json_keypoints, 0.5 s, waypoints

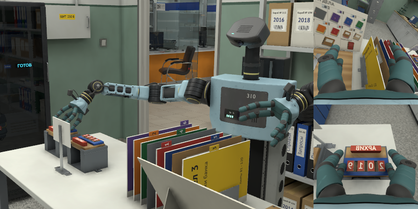R 394 -726 134, 74 -19 -64, -25 -97 0, 99, tips 19 -58 131, 19 58 131, -19 58 131, -19 -59 132. L 494 212 297, 80 -46 -38, -35 -88 33, 112, tips 19 66 131, 19 -66 131, -19 -66 131, -19 66 131. Base. Camera 1568 619 596, -80 -57 -21, -58 81 1
{"right": {"points": [304.9, -703.4, 211.2, 408.8, -668.5, 134.1, 379.1, -784.0, 134.0], "thumb": [18.6, -57.6, 131.3], "index": [18.6, 57.8, 130.9], "middle": [-18.6, 57.7, 131.3], "ring": [-18.6, -58.9, 131.7]}, "left": {"points": [397.0, 267.2, 342.0, 470.8, 154.3, 318.8, 516.3, 269.8, 275.0], "thumb": [18.6, 66.1, 131.0], "index": [18.6, -66.1, 131.0], "middle": [-18.6, -66.1, 131.0], "ring": [-18.6, 66.2, 131.0]}, "base": [0.0, 0.0, 0.000]}

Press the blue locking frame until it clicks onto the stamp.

{"right": {"points": [306.1, -704.3, 215.0, 409.9, -669.3, 137.7, 380.0, -785.3, 137.8], "thumb": [18.6, -57.8, 131.2], "index": [18.6, 58.2, 130.8], "middle": [-18.6, 51.0, 133.2], "ring": [-18.6, -59.6, 131.2]}, "left": {"points": [398.3, 265.2, 342.2, 472.1, 152.4, 318.7, 517.5, 268.0, 275.1]}, "base": [0.1, 0.0, 0.000]}
